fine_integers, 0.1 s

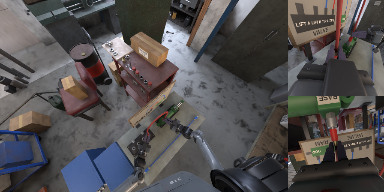R 329 -259 162, 81 52 -26, -54 84 0, 14. L 255 -69 161, 79 -60 -15, -61 -79 0, 14. Base. Camera 218 -20 1028, 40 -14 -90, -33 -95 0
32920,-25886,16167,-5248,17815,3984,1417,25543,-6919,16139,19969,-6777,17201,1419,0,0,0

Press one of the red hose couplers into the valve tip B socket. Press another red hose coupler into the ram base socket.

32392,-25907,14805,-5286,18160,3973,0,25299,-6416,14575,20275,-6961,16985,32,9,3,1
